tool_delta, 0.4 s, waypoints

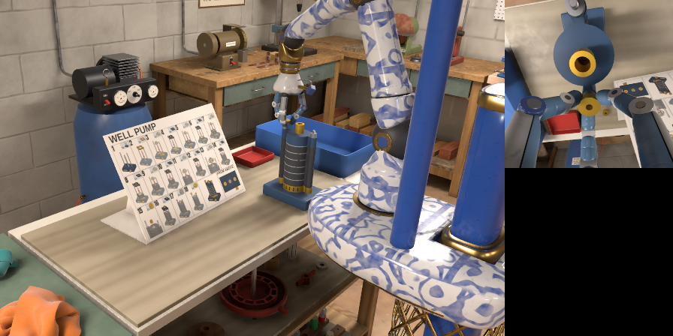R 124 480 1479, 0 100 0, -98 0 -20, 20, tips 0 -18 145, 15 9 146, -17 9 146. Base. Camera 737, 2 40 92, 100 -4 0

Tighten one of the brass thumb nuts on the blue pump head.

R500500499500500609485t500519490i472485480m528485481 B500500500
